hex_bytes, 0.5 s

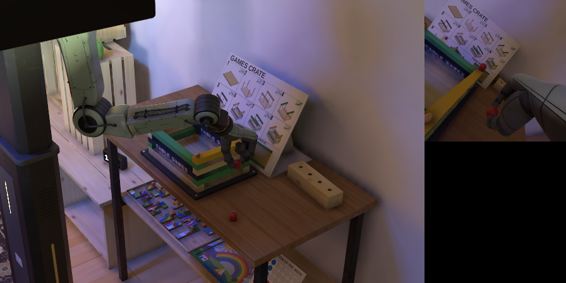R 79 1144 1762, 2 100 0, 80 -1 60, 9, tips 20 36 148, 21 74 150, 8 54 76, -13 51 67. Base. Camera 1289, 0 52 85, 100 0 0

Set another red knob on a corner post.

BD154759B7F9804496FFF800800800800800800800800800800800800800800800
